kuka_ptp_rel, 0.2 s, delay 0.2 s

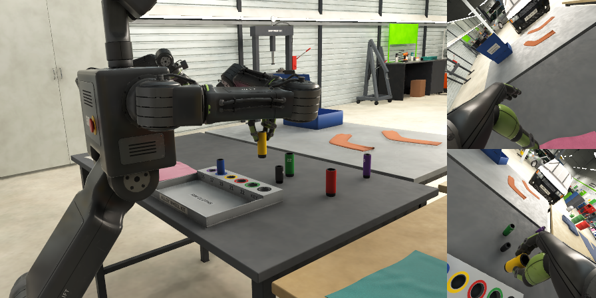R joints 87 16 -80 110 53 -96 83, 454 29 181, 0 0 -100, 99 11 0, 20, tips 15 29 124, 24 63 125, 6 66 125, -10 42 56, -22 42 51. L joints 72 95 -54 113 78 -74 34, 413 474 247, 1 0 -100, -97 -24 -1, 96, tips 15 12 123, 21 -106 124, 4 -106 125, -13 -107 122, -28 -104 102. Torso joints 407. Base. Camera -224 -995 439, 45 86 -23, 88 -48 -5

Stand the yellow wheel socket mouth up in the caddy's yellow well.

R: PTP_REL {A1 0.14, A2 -5.12, A3 -3.25, A4 0.15, A5 -0.45, A6 -0.63, A7 5.82}
R: GRIP(5.8)
L: PTP_REL {A1 1.03, A2 -0.01, A3 -1.41, A4 0.17, A5 -0.30, A6 0.26, A7 0.18}
SET_torso({t1 2.4})
